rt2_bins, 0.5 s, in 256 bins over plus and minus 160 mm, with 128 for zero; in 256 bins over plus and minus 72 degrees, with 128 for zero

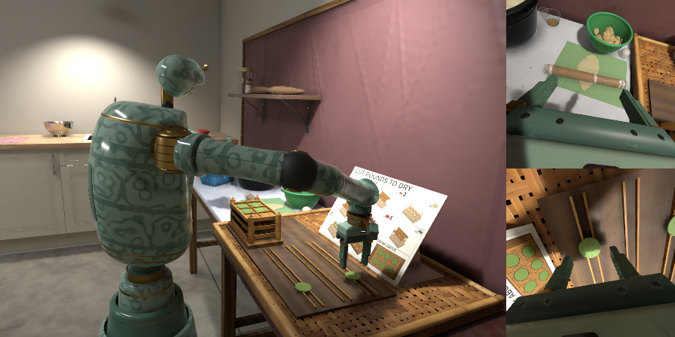R 565 -365 93, -2 0 -100, -100 0 2, 66. L 461 402 203, 77 4 -64, 5 -100 -1, 110. Base. Camera -45 -1102 563, 35 91 -21, 93 -35 3

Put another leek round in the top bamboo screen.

0 128 127 118 128 128 128 103 128 128 128 128 128 128 0 128 128 128
